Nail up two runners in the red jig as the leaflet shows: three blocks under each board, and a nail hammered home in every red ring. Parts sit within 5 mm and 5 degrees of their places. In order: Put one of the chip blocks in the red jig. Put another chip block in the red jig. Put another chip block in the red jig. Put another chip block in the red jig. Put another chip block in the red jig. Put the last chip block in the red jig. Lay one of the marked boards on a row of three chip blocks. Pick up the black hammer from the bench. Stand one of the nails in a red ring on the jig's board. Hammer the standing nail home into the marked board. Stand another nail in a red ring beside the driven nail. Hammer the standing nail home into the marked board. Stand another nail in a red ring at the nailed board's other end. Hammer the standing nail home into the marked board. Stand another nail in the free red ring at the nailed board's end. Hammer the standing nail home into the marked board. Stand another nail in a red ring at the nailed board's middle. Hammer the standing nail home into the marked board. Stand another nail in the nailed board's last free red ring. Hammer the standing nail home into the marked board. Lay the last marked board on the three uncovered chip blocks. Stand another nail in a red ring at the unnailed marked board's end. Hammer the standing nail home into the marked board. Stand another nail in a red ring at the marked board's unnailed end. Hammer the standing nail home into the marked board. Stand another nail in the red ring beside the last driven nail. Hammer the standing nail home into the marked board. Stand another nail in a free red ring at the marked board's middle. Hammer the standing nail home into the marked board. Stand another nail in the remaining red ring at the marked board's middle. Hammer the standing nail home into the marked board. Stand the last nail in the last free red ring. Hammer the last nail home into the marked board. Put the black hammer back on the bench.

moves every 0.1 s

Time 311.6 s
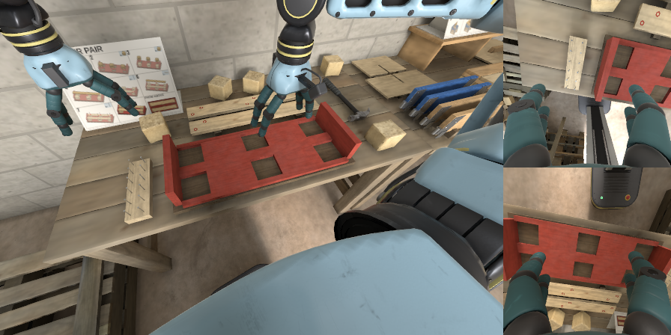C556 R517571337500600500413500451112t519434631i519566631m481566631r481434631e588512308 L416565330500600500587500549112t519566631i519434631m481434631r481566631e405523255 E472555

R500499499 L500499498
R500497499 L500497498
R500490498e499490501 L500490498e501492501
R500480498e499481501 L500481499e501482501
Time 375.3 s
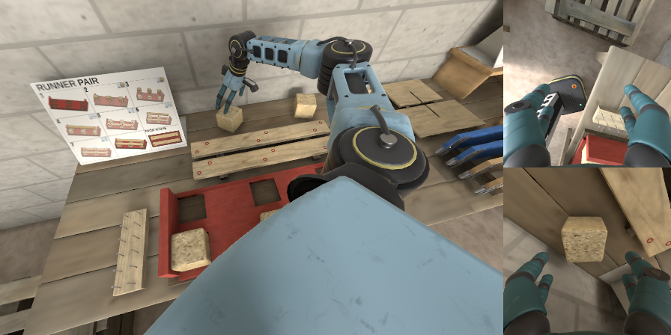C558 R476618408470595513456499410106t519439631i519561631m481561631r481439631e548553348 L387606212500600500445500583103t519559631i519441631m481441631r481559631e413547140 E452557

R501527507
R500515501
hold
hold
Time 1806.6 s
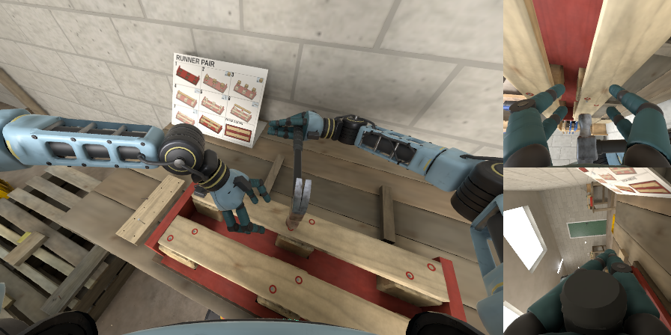C551 R517585365401500514499600492000t518524626i519533641m481519641r481490640e602563290 L503597297556582488521500598060t519538631i519462631m481462631r481538631e399537286 E500550

Rm500488498
R499498499m500487498
Rm500488498
Rm500486497
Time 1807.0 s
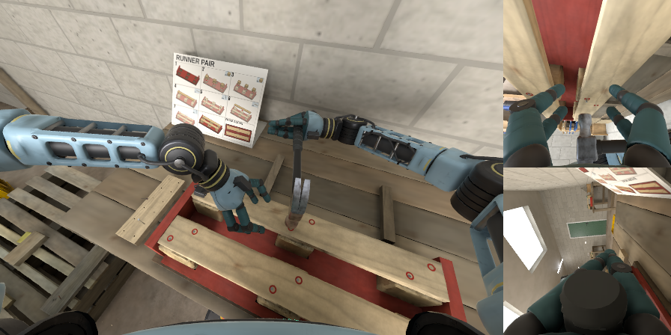C551 R517585365401500514499600492000t519524627i519533641m481517641r481490640e602563289 L503597297556582488521500598060t519538631i519462631m481462631r481538631e399537286 E500550

Rm500484497
Rt500532463m500484496
Rm500484496
R499497499
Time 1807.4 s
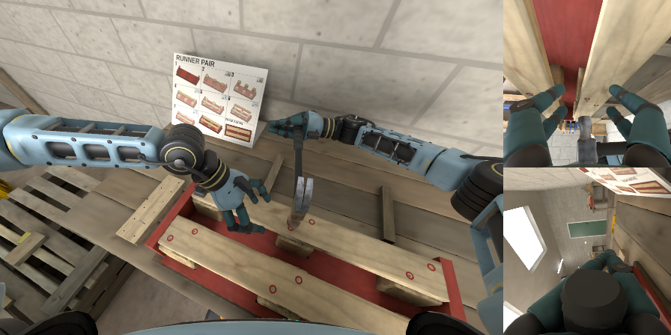C551 R517585365401500514499600492000t519524627i519533641m481511640r481490640e602563289 L503597297556582488521500598060t519538631i519462631m481462631r481538631e399537286 E500550

R499487499495500501500
R499470500493500503500m500488497
R505420506477499506500e505465501
R512365512455497508500t499533463e500436505
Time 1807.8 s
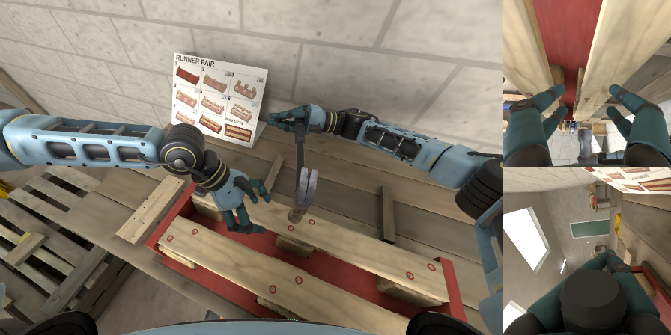C551 R518575366401497514495599487000t519523627i519533641m481510640r481490640e602560289 L503597297556582488521500598060t519538631i519462631m481462631r481538631e399537286 E500550

R508413506468497505500m500487497e499456505
R494531493505501497500e497514502
R481648483543504491500t500533463e488572501
R477695480563506489500t500532464m500504501e469601501
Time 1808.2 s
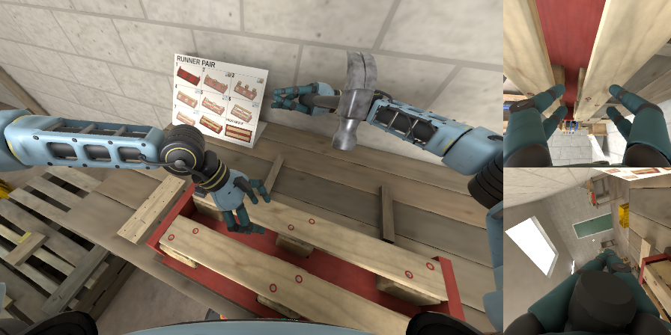C551 R518571367401497513494598482000t518523627i519532641m481501638r481487640e602558291 L503597297556582488521500598060t519538631i519462631m481462631r481538631e399538287 E500550

R487610486536504493500m500510502e482558499
R503470498488500501500t500533463e508485499
R517355510451496506500m500502500e524424502
R523308515436494509500m500501500e513402505
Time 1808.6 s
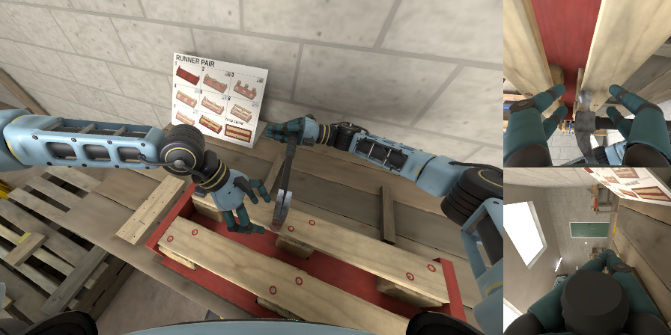C551 R516589364401496515497600501000t518523627i519532641m481514640r481488640e602563289 L503597297556582488521500598060t519538631i519462631m481462631r481538631e399537286 E500550

R512389507460496506500m500489499e504445504
R496526494505500498500m500489499e497511502
R482646484545504492500m500491499e488573501
R478692480564505489500m500497499e470600499
